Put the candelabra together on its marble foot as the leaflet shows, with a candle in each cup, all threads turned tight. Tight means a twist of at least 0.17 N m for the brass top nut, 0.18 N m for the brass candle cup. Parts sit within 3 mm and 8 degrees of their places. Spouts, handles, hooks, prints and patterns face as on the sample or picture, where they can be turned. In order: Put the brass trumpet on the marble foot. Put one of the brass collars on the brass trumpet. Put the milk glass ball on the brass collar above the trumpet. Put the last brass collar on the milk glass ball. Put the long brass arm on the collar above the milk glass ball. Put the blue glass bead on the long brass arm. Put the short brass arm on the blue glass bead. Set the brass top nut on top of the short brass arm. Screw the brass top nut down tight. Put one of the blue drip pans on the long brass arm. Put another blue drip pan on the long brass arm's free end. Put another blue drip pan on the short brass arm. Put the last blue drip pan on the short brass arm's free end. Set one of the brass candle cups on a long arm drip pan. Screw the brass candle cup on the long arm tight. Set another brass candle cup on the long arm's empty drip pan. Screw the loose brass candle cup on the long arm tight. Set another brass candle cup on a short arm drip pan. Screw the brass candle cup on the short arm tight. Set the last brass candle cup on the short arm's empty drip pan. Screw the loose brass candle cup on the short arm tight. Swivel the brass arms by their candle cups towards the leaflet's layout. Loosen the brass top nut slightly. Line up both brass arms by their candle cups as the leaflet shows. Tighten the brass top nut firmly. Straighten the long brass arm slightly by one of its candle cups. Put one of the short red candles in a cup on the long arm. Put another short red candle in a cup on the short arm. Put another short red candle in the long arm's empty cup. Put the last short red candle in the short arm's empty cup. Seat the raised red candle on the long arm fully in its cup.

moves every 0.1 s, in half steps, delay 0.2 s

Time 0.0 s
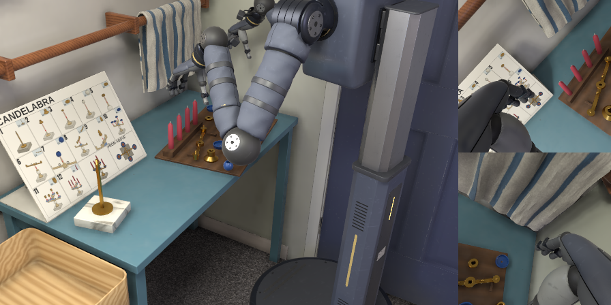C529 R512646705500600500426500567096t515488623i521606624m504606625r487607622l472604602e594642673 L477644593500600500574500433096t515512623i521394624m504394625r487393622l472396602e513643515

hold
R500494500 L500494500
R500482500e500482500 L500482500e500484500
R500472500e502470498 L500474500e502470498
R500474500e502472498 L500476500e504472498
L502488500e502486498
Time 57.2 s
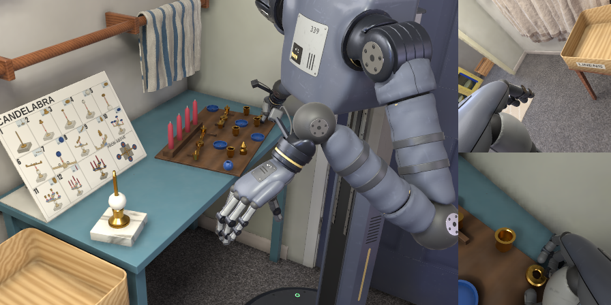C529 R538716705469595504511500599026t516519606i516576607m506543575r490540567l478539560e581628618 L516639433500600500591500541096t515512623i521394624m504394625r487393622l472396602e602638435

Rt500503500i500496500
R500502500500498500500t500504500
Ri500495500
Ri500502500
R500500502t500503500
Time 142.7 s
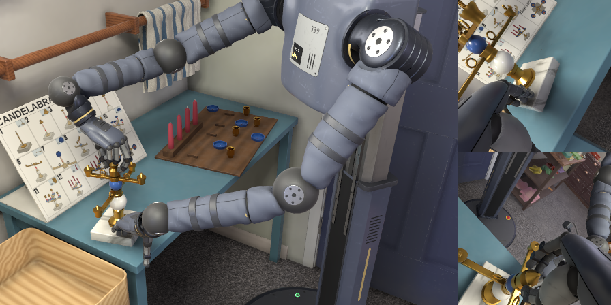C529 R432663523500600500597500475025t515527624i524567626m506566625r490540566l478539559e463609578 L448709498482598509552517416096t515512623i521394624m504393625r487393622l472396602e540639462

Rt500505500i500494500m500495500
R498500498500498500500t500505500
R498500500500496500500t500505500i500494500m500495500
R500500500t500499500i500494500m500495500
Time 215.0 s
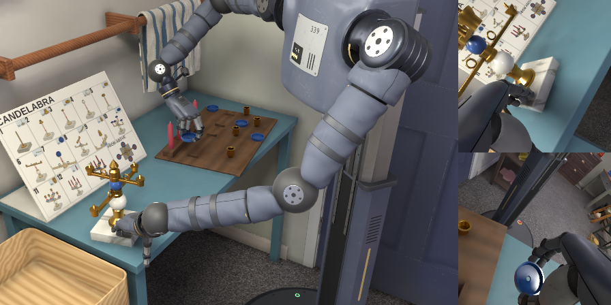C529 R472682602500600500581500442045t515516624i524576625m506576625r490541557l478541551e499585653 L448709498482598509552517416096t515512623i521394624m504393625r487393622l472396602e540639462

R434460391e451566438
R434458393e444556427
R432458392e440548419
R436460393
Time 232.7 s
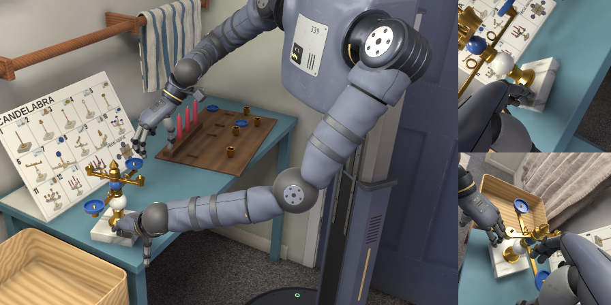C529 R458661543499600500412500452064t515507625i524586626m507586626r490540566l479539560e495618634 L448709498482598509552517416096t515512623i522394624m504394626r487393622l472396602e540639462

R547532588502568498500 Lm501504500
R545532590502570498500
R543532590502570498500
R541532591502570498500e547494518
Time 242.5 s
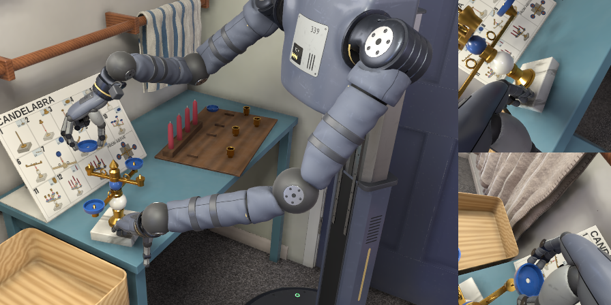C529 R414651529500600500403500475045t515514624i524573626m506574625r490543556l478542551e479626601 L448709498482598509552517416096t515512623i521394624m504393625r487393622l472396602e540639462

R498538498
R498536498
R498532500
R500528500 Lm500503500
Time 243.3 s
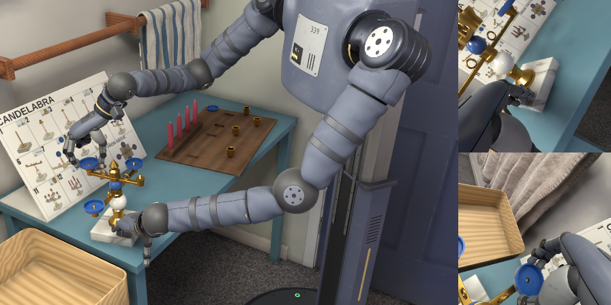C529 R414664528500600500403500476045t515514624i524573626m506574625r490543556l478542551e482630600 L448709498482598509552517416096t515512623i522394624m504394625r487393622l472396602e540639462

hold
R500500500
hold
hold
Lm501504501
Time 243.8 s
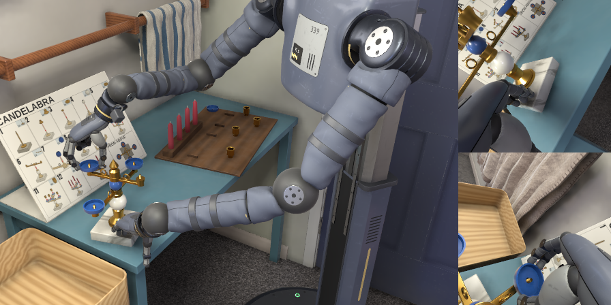C529 R414666528500600500403500476045t515514624i524573626m506574625r490543556l478542551e483630600 L448709498482598509552517416096t515512623i522394624m504393625r487393622l472396602e540639462

Rt500506500i499497500m500496499
Rt499500500i500499500m500499500
Rt500499500i500502500m500502500
Rt500498500i500503500m500503500
Rt500497500i500504500m500504500
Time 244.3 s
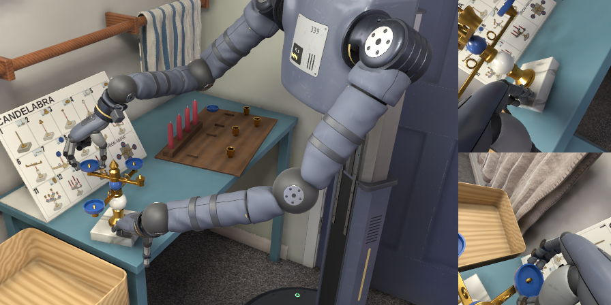C529 R414666528500600500403500476047t515512625i524573626m506574626r490543556l478542551e483630600 L448709498482598509552517416096t515512623i522394624m504394625r487393622l472396602e540639462

Rt500493500i500510500m500509500r500499502l500499501
Rt500496500i500510500m500509500r500496503l500500503
Rt500499500r500499505l500499503
Rr500499504l501498506
Rr500501505
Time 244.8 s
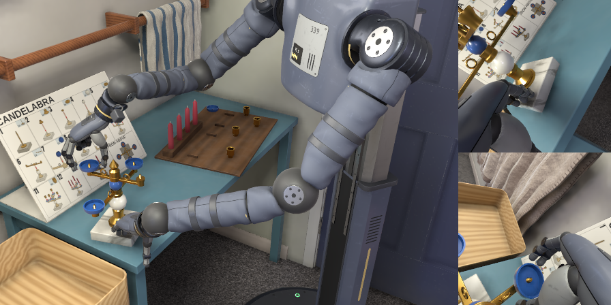C529 R414666528500600500403500476062t515507625i524584626m506583626r490541557l478541552e483630600 L448709498482598509552517416096t515512623i522394624m504394625r487393622l472396602e540639462

R498498500l500500503
Rr500500502l500500502
R500492500r500500502
R500482500
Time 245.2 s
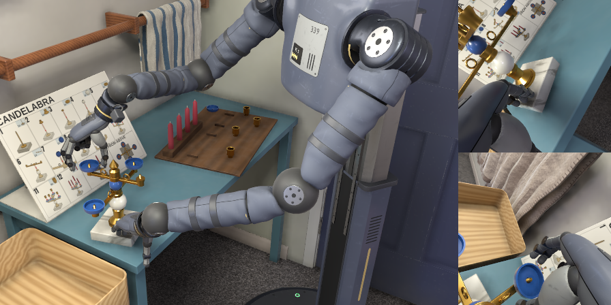C529 R413666528500600500403500476063t515508625i524586626m506586626r490541563l478540558e483630600 L448709498482598509552517416096t515512623i522394624m504394625r487393622l472396602e540639462

R504466504r500500502
R509452515500504500500r500499501
R521450540500512500500
R541458571500522500500
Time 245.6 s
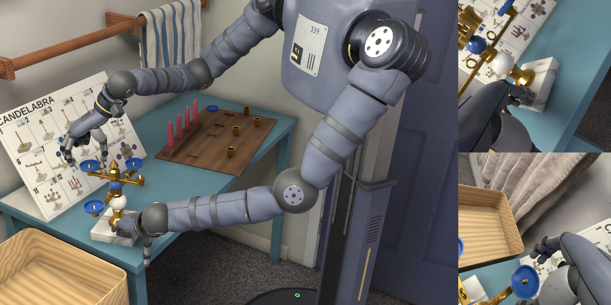C529 R414663528500600500403500476063t515508625i524586626m506586626r490541565l478539559e482629601 L448709498482598509552517416096t515512623i522394624m504394625r487393622l472396602e540639462

R557474597500530500500e536492579
R564490609500532500500
R567504616500534498500
R569514616500536498500
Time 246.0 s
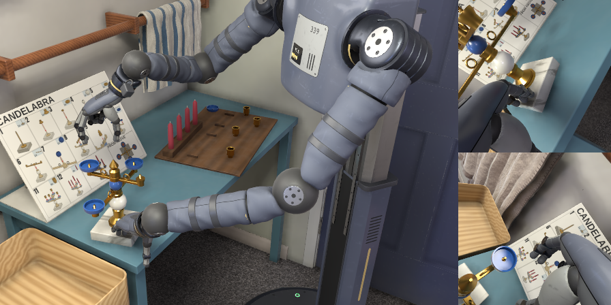C529 R420653540499600500401499488063t515508625i524586626m506586626r490540566l478539559e486628612 L448709498482598509552517416096t515512623i522394624m504393625r487393622l472396602e540639462

R567520614500536498500
R565524613502534498500
R565526615502534498500
R563528617500536500500 Lm500504500
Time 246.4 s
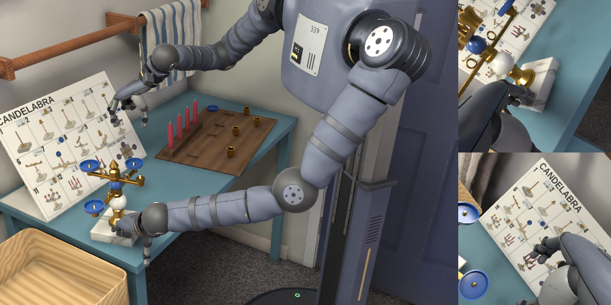C529 R437654568499600499401499517063t515508625i524586626m506586626r490540566l478539559e502624633 L448709498482598509552517416096t515512623i522394624m504394625r487393622l472396602e540639462

R561528617500536500500
R559528619502534498500
R555528621502534498500
R553528620502536500500 Li499500500m500503501
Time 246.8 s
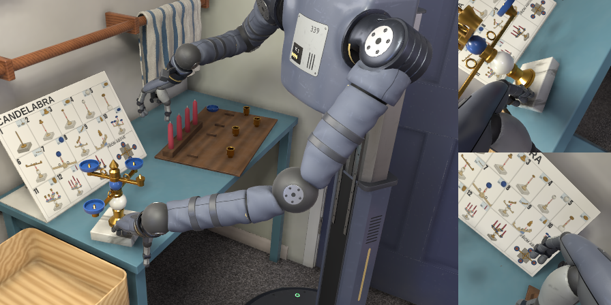C529 R451660594499600499409500542063t515508625i524586626m506586626r490540566l478539559e522614649 L448709498483598509552517416096t515512623i522394624m504394625r487393622l472396602e540639462

R549526622502536500500
R546526624500536500500e617518471 Lm501503502
R544526626500536500500e613542447 Li500501500m501504502
R542528626502536500500e589544441
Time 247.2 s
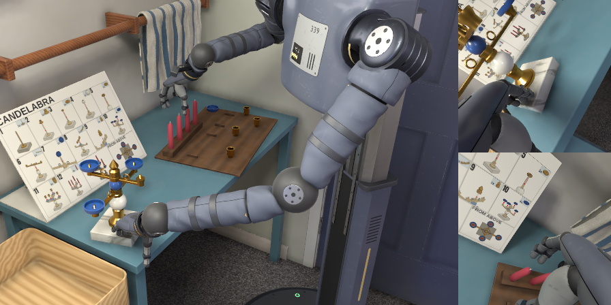C529 R463665620499600500424500564063t515508625i524586626m506586626r490540566l478539559e546608653 L448709498483598509552517416096t515512623i521394624m504393625r487393622l472396602e540639462

R538528625502534498500e561540445
R534528625502534498500e535532459
R530528625502534500500e516516479
R528528627502536500500e500506496
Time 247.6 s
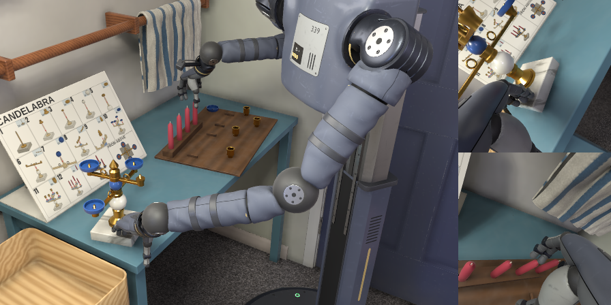C529 R472671648500600500444500583063t515508625i524586626m506586626r490540566l478539559e566617642 L448709498482598509552517416096t515512623i521395624m504393626r487393622l472396602e540639462

R526528628500536500500e488504505
R524528628500534500500e477504508 Lm500504500
R522532626502534500500e467506511
R522536624502534500500e455506515
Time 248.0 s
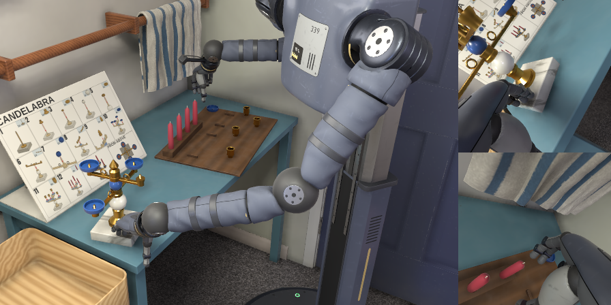C529 R478676673500600500464500593063t515508625i524586626m506586626r490540566l478539559e567619640 L448709498482598509552517416096t515512623i521395624m504394626r487393622l472396602e540639462

R523544620502532500500e445508514
R521554618502530500500e431510515
R516562604502528500500e421510514
R512568579502522500500 Li500501501
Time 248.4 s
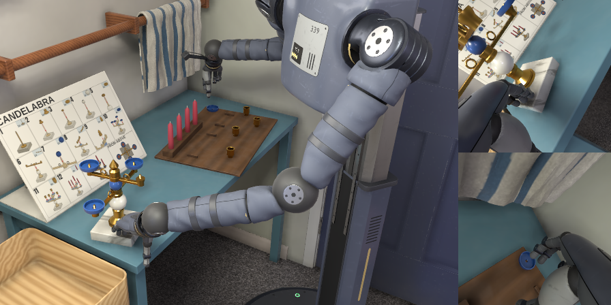C529 R485685704500600499492501600063t515508625i524586626m506586626r490540566l478539559e558620643 L448709498482598509552517416096t515512623i521395624m504394625r487393622l472396602e540639462

R506564551502514500500 Lm501503501
R502548522 Li501500500
R498528506504502500500
R498510502
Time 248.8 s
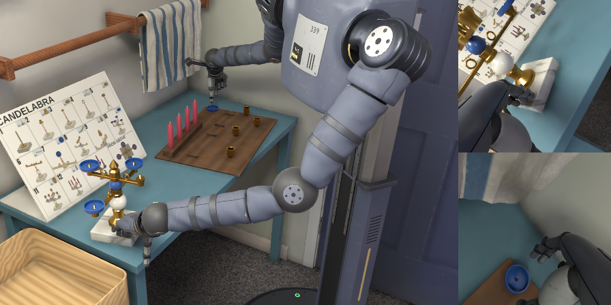C529 R489700722499600499509501600063t515508625i524586626m506586626r490540566l478539559e541622644 L448709498482598509552517416096t515512623i521395624m504394625r487393622l472396602e540639462

hold
hold
hold
R496508500498500498500 Li500501500
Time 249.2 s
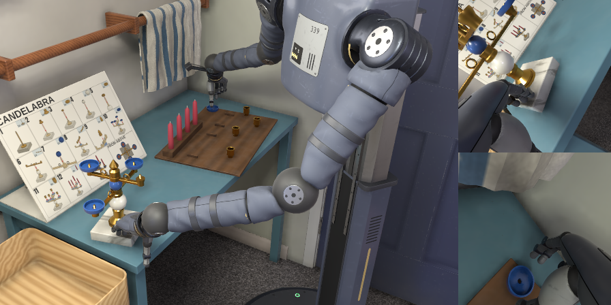C529 R489703723499600501510500599063t515508625i524586626m506586626r490540566l478539559e538623644 L448709498482598509552517416096t515512623i521395624m504393625r487393622l472396602e540639462

R496518500 Li499502500m501503501
R496526500 Li499504501
R500532500
R498524500 Li500505502
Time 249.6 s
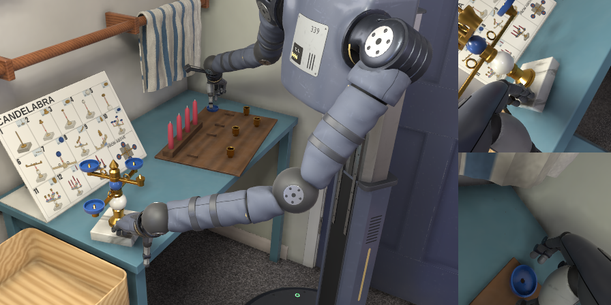C529 R488706723500600500510500599063t515508625i524586626m506586626r490540566l478539559e535624644 L448709498482598509552517416096t515512623i521396624m504394625r487393622l472396602e540639462

R498514500 Li500506502
R500508500 Li500506502
Li500506501m500503501
Li500506501
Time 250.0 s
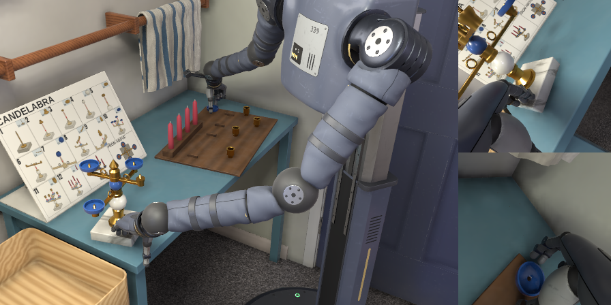C529 R488711723500600500510500599063t515508625i524586626m506586626r490540566l478539559e530625642 L448709498482598509552517416096t515512623i521398625m504394625r487393622l472396602e540639462

Li500506501m500502501
Li500508502
Li500509503
Rt500504500i500496500m500495500 Li500509502
R500500498500498500500 Li500507501m500501500
Rm500495500 Li500505501
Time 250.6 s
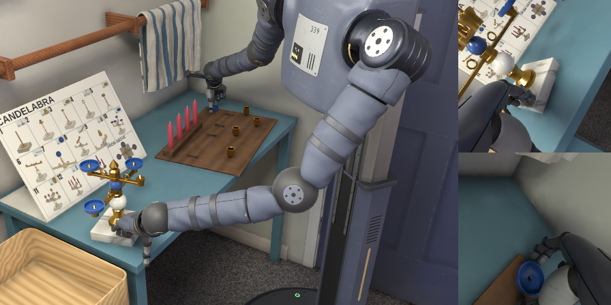C529 R488711723500600500510500599063t515508625i524586626m506586626r490540566l478539559e530625642 L448709498482598509552517416096t515512623i521400626m504395626r487393622l472396602e540639462

Rt500504500i500496500m500495500 Lm500499500
R502498500500502500500i500496500m500495500
R500500500500504500500t500504500i500495500m500495500
Rt500504500i500494500m500495500
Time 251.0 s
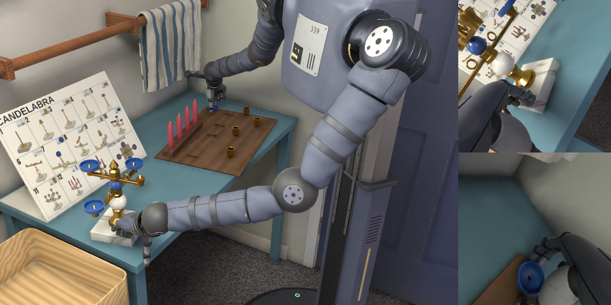C529 R488711723500600500509500600054t515511625i524582626m506580626r490540566l478539559e530625642 L448709498482598509552517416096t515512623i520400626m504395626r487393622l472396602e540639462

Rt500499500i500494500m500499500 Li501505501m500499499
R500500500500498498500i500494500
R500500500500496500500t500504499i500498499m500497499
Rt501510499i499498499m500495499r500500498l501500499
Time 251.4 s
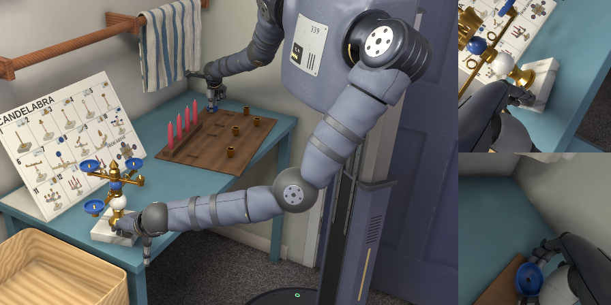C529 R488711723500600500511500599047t515514625i524576626m506575626r490540566l478539559e530625642 L448709498482598509552517416096t515512623i520400626m504395626r487393622l472396602e540639462

R500500498500500500500t501515499i499496499m500494499r500500497l501500497 Li500506501
R500492500i499494499r500500497
R500482500500502500500i500493499m500493498r500500497l501500497 Li500507502
R498468498t500512498r500500497 Li500509502
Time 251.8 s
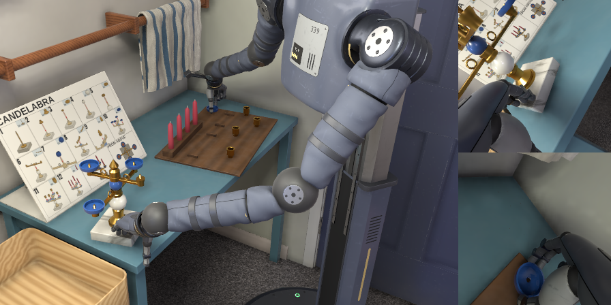C529 R488711723500600500509500600045t515514624i524575625m506574625r490540564l479539558e530625642 L448709498483598509552517416096t515512623i521399625m504394625r487393622l472396602e540639462

R496452494500498500500i499493499r500500497l500500498
R491432481500492500500r500500497l500500498 Li501507501
R485416461500484500500
R475410438500476500500r500501497l500501498e578476508
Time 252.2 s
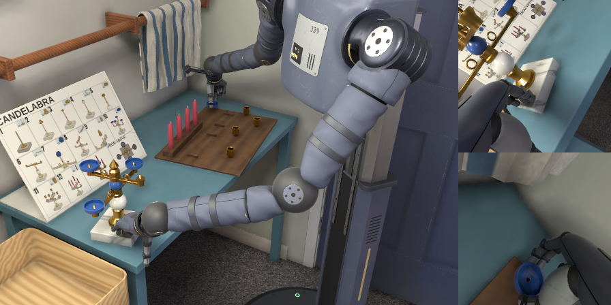C529 R488704723500600500510500600045t515514624i524574625m506574625r490540561l479540555e536624644 L448709498483598509552517416096t515512623i520401626m504394625r487393622l472396602e540639462

R465416415500466500500
R456430396500458500500 Li501508502
R451446386498454500500r499501499l500501499
R449458382498452500500 Li500509502
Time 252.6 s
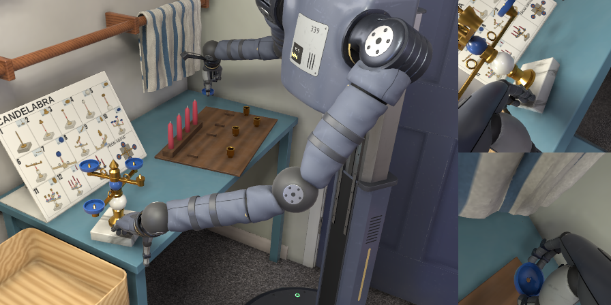C529 R484688713500600500496500600045t515514624i524574625m506574625r490540558l479540553e553619645 L448709498483598509552517416096t515512623i521400625m504394625r487393622l472396602e539639462

R447468378498450500500e522482506
R446474375498448500500r500502499e509482511
R448480374498448500500e500498502
R452482374500448500500e495516490
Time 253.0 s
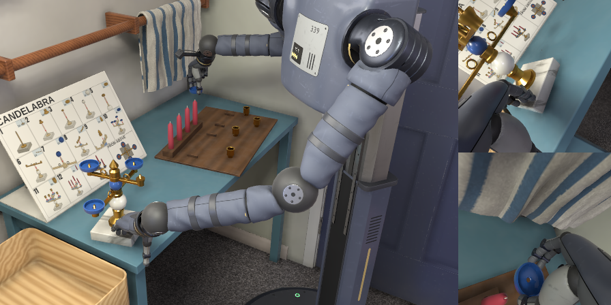C529 R473676688500600501462499592045t515514624i524574625m506574625r490541557l478541551e561616644 L448709498483598509552517416096t515512623i521400626m504394625r487393622l472396602e539639462

R454480372500448500500
R458480370498448500500
R464482369498448500500
R470482369498448500500 Li501508502
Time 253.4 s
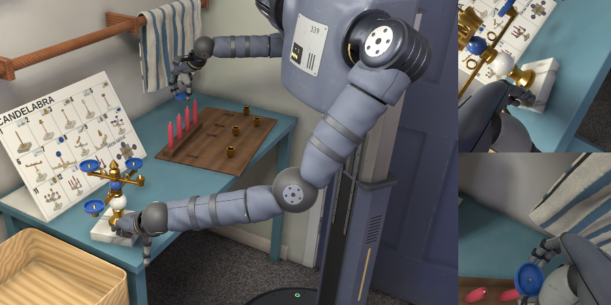C529 R462671657500600501426500567045t515514624i524574625m506574625r490543556l478541551e561617644 L448709498483598509552517416096t515512623i521400626m504394625r487393622l472396602e540639462

R474482370498448500500e460486521
R476482368498448500500e448486522
R478482366498450500500e438490519
R480480366498450500500e427494514
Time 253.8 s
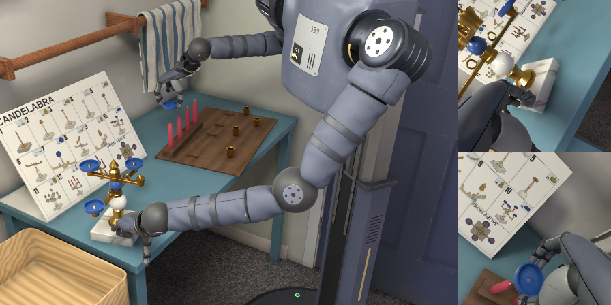C529 R456667631501600501407500538045t515514624i524574625m506574625r490543556l478541551e554615648 L448709498482598509552517416096t515512623i521401626m504394625r487393622l472396602e540639462

R484480366498448500500e417492512
R486482367498448500500e405492507 Li500507501
R488482367500448502500
R489480365500450502500 Li500506501
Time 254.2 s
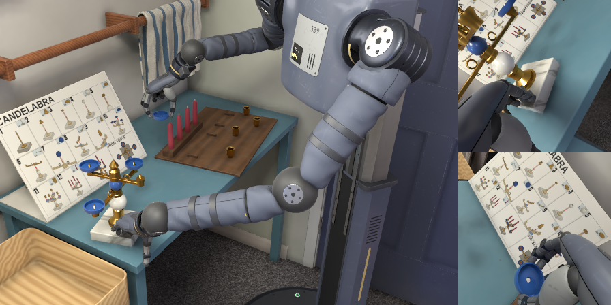C529 R451663598501600501400501495045t515514624i524574625m506574625r490543556l478541551e538613651 L448709498482598509552517416096t515512623i521401626m504394625r487393622l472396602e540639462

R491480365498450500500 Li500508502
R492480367498450498500 Li500509502
R494480367498450500500 Li500509502
R495480365498448500500 Li501507501
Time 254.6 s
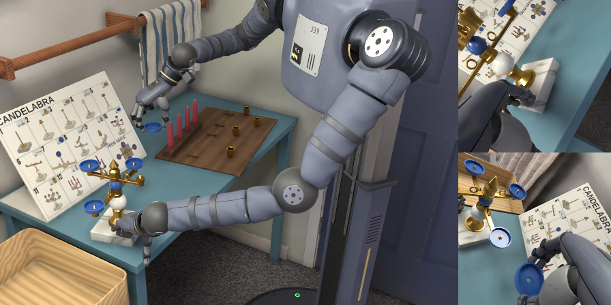C529 R449659569500600501410500457045t515514624i524574625m506574625r490543556l478541551e515615647 L448709498482598509552517416096t515512623i521400626m504394625r487393622l472396602e540639462

R497482363498448500500
R498482369498452500500
R499484384498458500500
R499486408498466500500
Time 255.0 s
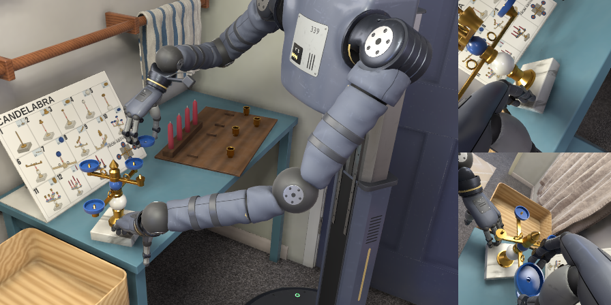C529 R449654540500600501433501426045t515514624i524574625m506574625r490543556l478541551e496624629 L448709498482598509552517416096t515512623i521401626m504394625r487393622l472396602e540639462

R501490438498478500500 Li500508502
R501494466498488500500
R499498486
Li500509502
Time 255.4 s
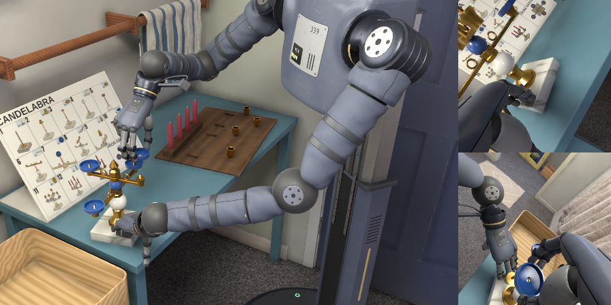C529 R449652520500600501453501412045t515514624i524574625m506574625r490543556l478541551e486627612 L448709498482598509552517416096t515512623i521400625m504394625r487393622l472396602e540639462

hold
R500500500500500500500
R500504500 Li500508501
R500516498
R500528498
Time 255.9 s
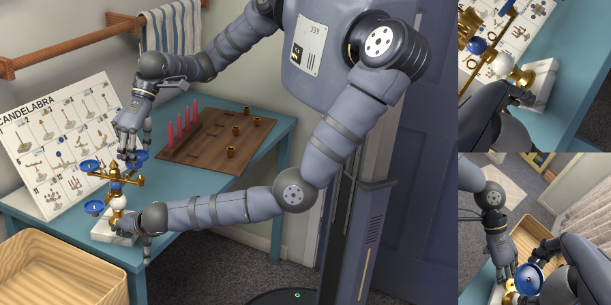C529 R449651518500600500456500410045t515514624i524574625m506574625r490543556l478541551e485628611 L448709498482598509552517416096t515512623i521401626m504394625r487393622l472396602e540639462

R500536498
R500538498 Li500508502
R500534498
R500530498
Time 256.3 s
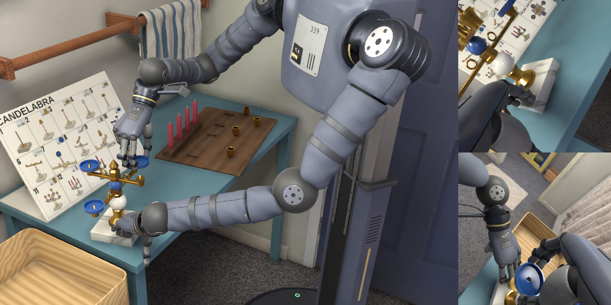C529 R449657517500600500456500410045t515514624i524574625m506574625r490543556l478541551e487629611 L448709498483598509552517416096t515512623i521401626m504394625r487393622l472396602e540639462

R500524500
R500518500
R500516500
R500512500
